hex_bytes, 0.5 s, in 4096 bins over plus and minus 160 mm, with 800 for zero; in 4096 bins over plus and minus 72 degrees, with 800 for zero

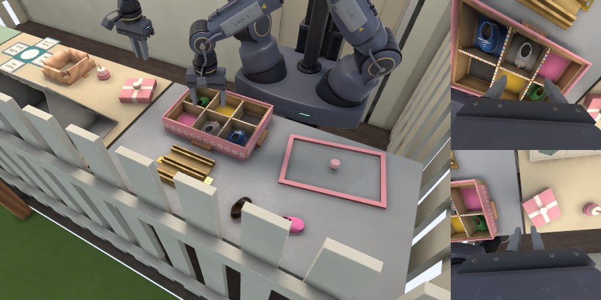R -296 551 871, 0 100 0, -88 0 47, 20. L -75 633 719, 0 100 0, -99 0 14, 80. Base. Camera 732, -3 77 63, 100 4 0

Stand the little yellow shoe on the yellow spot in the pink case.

8027FC7FE800800800D16E2850E8188017F94AF46B800800800
